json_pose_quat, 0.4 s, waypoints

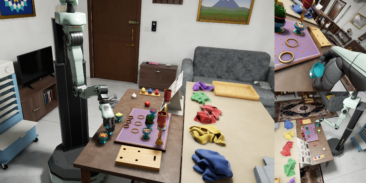R 562 82 834, 0 0 -100, 99 -14 0, 53, tips 20 19 149, 31 91 150, 8 90 150, -13 49 72. Base. Camera 1737 -414 1642, -79 47 -39, 50 87 5
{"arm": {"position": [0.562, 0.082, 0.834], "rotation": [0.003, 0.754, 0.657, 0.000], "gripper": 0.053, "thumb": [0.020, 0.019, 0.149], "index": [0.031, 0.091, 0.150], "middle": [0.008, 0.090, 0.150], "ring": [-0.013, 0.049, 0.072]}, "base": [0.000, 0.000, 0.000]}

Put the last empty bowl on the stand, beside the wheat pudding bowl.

{"arm": {"position": [0.572, 0.104, 0.873], "gripper": 0.038, "thumb": [0.020, 0.035, 0.147], "index": [0.030, 0.083, 0.149], "middle": [0.008, 0.082, 0.148], "ring": [-0.013, 0.050, 0.068]}}
